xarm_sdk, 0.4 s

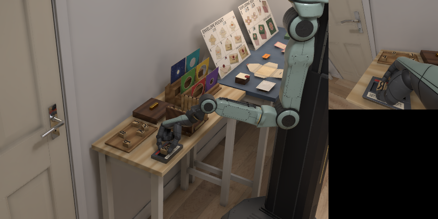R 493 -309 35, 56 19 -81, 24 -97 -6, 15, tips 20 33 149, 20 79 149, 8 54 76, -14 52 67. Base. Camera 1650 863 1181, -61 -62 -50, -72 70 1
arm.set_servo_cartesian([493.1, -309.2, 35.2, -175.9, -36.2, 11.4])
arm.set_gripper_position(109)
arm.move_thumb(20.1, 32.7, 148.8)
arm.move_index(20.4, 79.5, 149.4)
arm.move_middle(8.4, 53.8, 76.0)
arm.move_ring(-13.6, 52.2, 67.4)
base.move(0.0, 0.0, 0.0)

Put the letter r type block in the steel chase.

arm.set_servo_cartesian([491.7, -308.2, 33.2, -179.1, -36.5, 12.8])
arm.set_gripper_position(0)
arm.move_thumb(20.8, 40.5, 147.1)
arm.move_index(21.3, 73.8, 148.8)
arm.move_middle(8.4, 53.9, 76.0)
arm.move_ring(-13.6, 52.3, 67.5)
